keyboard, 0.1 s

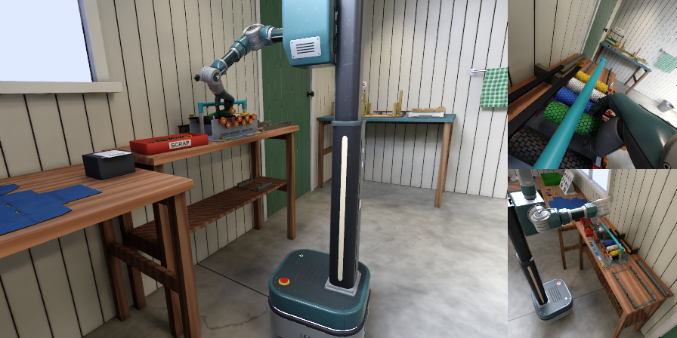R -161 74 1432, -12 97 22, 59 -10 80, 33, tips 15 23 124, 24 71 125, 6 70 125, -10 43 56, -22 42 51. Base. Camera 1015, -1 25 97, 100 4 0

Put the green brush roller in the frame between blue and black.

> a3 f2 w1 j1 x15
